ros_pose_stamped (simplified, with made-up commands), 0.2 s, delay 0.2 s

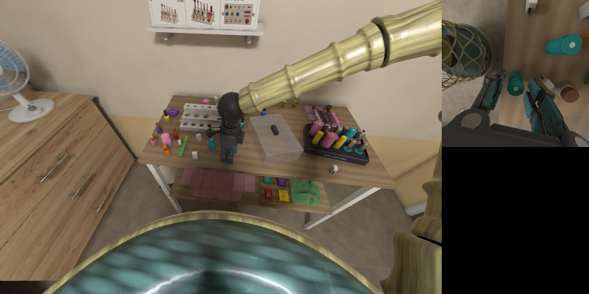R 517 50 62, 0 0 -100, 99 -11 0, 46. Camera 126 13 582, 63 11 -77, 18 -98 0
pose: {position: {x: 0.5172, y: 0.0502, z: 0.0624}, orientation: {x: 0.746, y: 0.665, z: 0.001, w: 0.001}}
gripper: {position: 0.0459}

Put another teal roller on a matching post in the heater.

pose: {position: {x: 0.5164, y: 0.0508, z: 0.0630}, orientation: {x: 0.746, y: 0.666, z: 0.001, w: 0.001}}
gripper: {position: 0.0169}
